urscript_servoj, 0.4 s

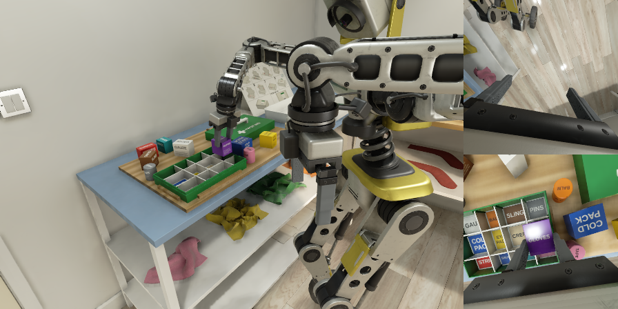R joints 105 48 -114 117 -100 81 119, 421 -225 116, 16 -18 -97, -76 -65 0, 47. L joints 3 109 11 126 113 -90 37, 305 343 247, 0 0 -100, 0 100 0, 110. Torso joints 415. Base. Camera 447 716 519, -5 -90 -44, -99 10 -9
servoj([1.8341, 0.8422, -1.9910, 2.0373, -1.7367, 1.4067, 2.0683]) # right
rq_move(146) # right
servoj([0.0518, 1.8954, 0.1902, 2.2000, 1.9737, -1.5691, 0.6527]) # left
rq_move(0) # left
set_torso([0.415])
set_base([0.000, 0.000, 0.0000])

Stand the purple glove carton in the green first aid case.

servoj([1.8086, 0.8320, -1.9981, 2.0249, -1.7595, 1.3885, 2.0746]) # right
rq_move(151) # right
set_base([0.000, 0.000, 0.0002])
